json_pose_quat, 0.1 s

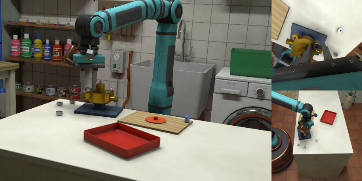R 577 -30 103, 0 0 -100, 83 -56 0, 31. Camera 1495 763 351, -83 -52 -21, -54 84 6
{"arm": {"position": [0.577, -0.030, 0.103], "rotation": [0.001, -0.882, -0.470, 0.001], "gripper": 0.031}}

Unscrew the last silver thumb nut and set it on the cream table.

{"arm": {"position": [0.576, -0.030, 0.103], "rotation": [0.001, -0.980, -0.201, 0.001]}}
